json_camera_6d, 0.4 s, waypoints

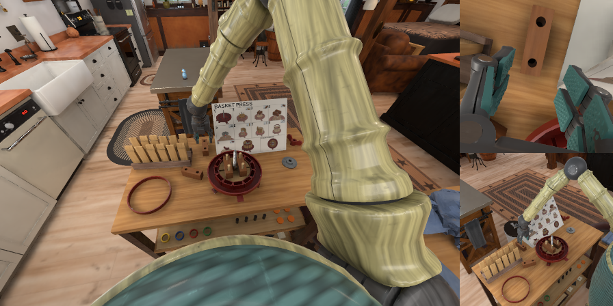R -139 -80 872, -1 52 85, 100 -7 6, 58. Base. Camera 704, 0 -69 -72
{"arm": {"position": [-0.139, -0.080, 0.872], "rotation": [-0.088, -0.849, 0.522, 0.996, -0.067, 0.058], "gripper": 0.058}, "base": [0.000, 0.000, 0.000]}

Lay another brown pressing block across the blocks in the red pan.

{"arm": {"position": [-0.146, -0.062, 0.900], "rotation": [-0.155, -0.842, 0.516, 0.987, -0.117, 0.106], "gripper": 0.058}, "base": [0.000, 0.000, 0.000]}
